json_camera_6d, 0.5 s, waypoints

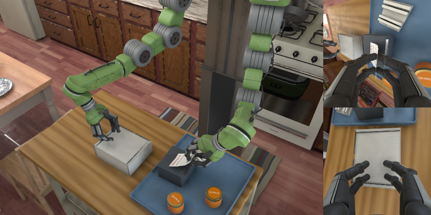R -210 112 1226, 47 75 47, -51 66 -55, 31, tips 19 -25 146, 18 22 147, -18 25 147, -18 -26 147. L 117 181 1073, -46 43 78, 72 69 5, 0, tips 18 6 145, 18 -7 145, -18 -9 145, -18 4 145. Base. Camera 1004, -4 -75 -67
{"right": {"position": [-0.210, 0.112, 1.226], "rotation": [0.723, -0.014, -0.691, -0.511, 0.663, -0.548], "gripper": 0.031, "thumb": [0.019, -0.025, 0.146], "index": [0.018, 0.022, 0.147], "middle": [-0.018, 0.025, 0.147], "ring": [-0.018, -0.026, 0.147]}, "left": {"position": [0.117, 0.181, 1.073], "rotation": [0.516, -0.584, 0.627, 0.721, 0.691, 0.050], "gripper": 0.000, "thumb": [0.018, 0.006, 0.145], "index": [0.018, -0.007, 0.145], "middle": [-0.018, -0.009, 0.145], "ring": [-0.018, 0.004, 0.145]}, "base": [0.000, 0.000, 0.000]}

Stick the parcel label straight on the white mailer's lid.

{"right": {"position": [-0.252, 0.118, 1.213], "rotation": [0.596, -0.224, -0.771, -0.505, 0.642, -0.577], "gripper": 0.012, "thumb": [0.019, -0.016, 0.146], "index": [0.018, 0.011, 0.147], "middle": [-0.018, 0.014, 0.147], "ring": [-0.018, -0.017, 0.147]}, "left": {"position": [0.055, 0.123, 1.064], "rotation": [0.165, -0.654, 0.738, 0.863, 0.459, 0.213], "gripper": 0.000, "thumb": [0.018, -0.001, 0.141], "index": [0.018, 0.005, 0.139], "middle": [-0.018, 0.002, 0.140], "ring": [-0.018, -0.007, 0.140]}, "base": [0.000, 0.000, 0.000]}
